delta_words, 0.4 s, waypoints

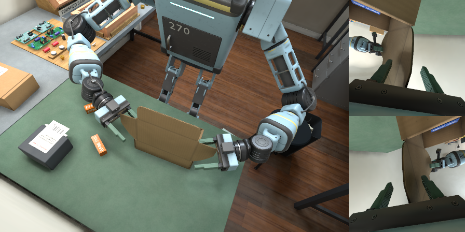R -71 609 354, 73 16 -67, 68 -2 74, 71. L 143 611 279, -99 15 -9, 9 3 -100, 71. Base. Camera 777, 10 82 57, 99 -12 0

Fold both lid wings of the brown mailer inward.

R right 5 up 6 near 6 ccw 13 tipright 1 open 3 L left 8 up 5 near 1 cw 13 tipleft 1 open 3 B500500500
